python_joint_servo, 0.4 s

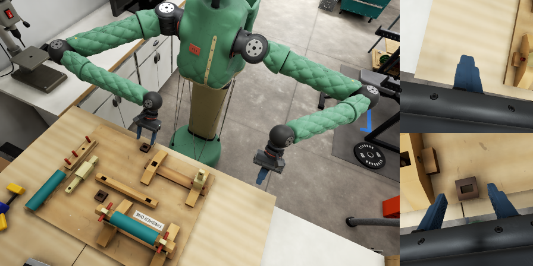R joints 82 41 -96 132 -131 87 93, 630 -70 81, 48 1 -88, 1 -100 0, 66. L joints 38 88 -38 130 -117 66 48, 647 485 198, 57 1 -82, 2 -100 0, 0. Torso joints 863. Base. Camera 1084 326 1018, -54 -15 -83, -41 91 10
right.servo_j([1.423, 0.723, -1.667, 2.300, -2.287, 1.510, 1.616])
right.gripper.move(0.066)
left.servo_j([0.663, 1.533, -0.656, 2.273, -2.035, 1.159, 0.836])
left.gripper.move(0.000)
torso.move(0.863)
base.move(0.000, 0.000, 0.000)

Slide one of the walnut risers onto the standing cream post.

right.servo_j([1.404, 0.716, -1.696, 2.277, -2.320, 1.486, 1.618])
left.servo_j([0.664, 1.532, -0.655, 2.272, -2.033, 1.160, 0.835])
torso.move(0.862)
